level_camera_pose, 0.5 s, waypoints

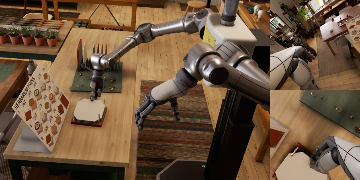R -187 1050 1457, -9 54 -83, 6 84 54, 0, tips 17 43 134, 26 58 136, 7 58 136, -11 46 60. L 103 594 743, 0 100 0, 97 0 26, 104, tips 9 10 133, 25 -112 135, 6 -113 135, -11 -113 131. Base. Camera 1107, 3 55 83, 100 -6 0
R453762614491554417506584554000t500500500i500500500m500500500r500500500 L526648436500600500597500526104t500500500i500500500m500500500r500500500 B500500500

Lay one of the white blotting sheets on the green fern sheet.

R453765615491556418506583556000t500516493i498491497m500492496r500499500
